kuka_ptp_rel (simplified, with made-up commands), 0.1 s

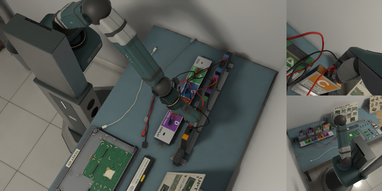R joints 99 39 101 -4 -5, -30 -629 172, -8 -12 -99, -9 -99 13, 0, tips 14 40 123, 17 55 125, 7 45 62. Torso joints 686. Base. Camera -507 -782 1431, 35 28 -89, 49 -87 -7

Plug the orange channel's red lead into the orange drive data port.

PTP_REL {A1 -0.06, A2 -0.20, A3 0.07, A4 0.12, A5 0.04}
SET_thumb({thumb_x -1.0, thumb_y -4.7, thumb_z 3.9})
SET_index({index_x -0.7, index_y 3.9, index_z 4.0})
